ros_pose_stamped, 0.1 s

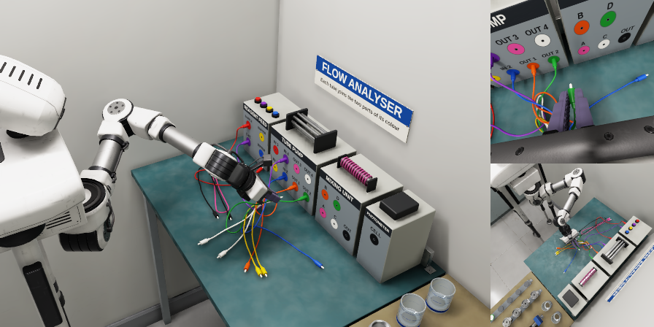R 749 -58 138, 70 -5 -71, -7 -100 -1, 10. Base. Camera 150 -954 1028, 40 71 -58, 87 -49 0
pose: {position: {x: 0.7488, y: -0.0575, z: 0.1376}, orientation: {x: 0.924, y: -0.036, z: 0.380, w: 0.011}}
gripper: {position: 0.0098}
base: {forward: 0.0000, left: 0.0000, turn_left: 0.000}

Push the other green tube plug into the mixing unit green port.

pose: {position: {x: 0.7669, y: -0.1151, z: 0.1436}, orientation: {x: 0.925, y: -0.020, z: 0.380, w: 0.005}}
gripper: {position: 0.0003}
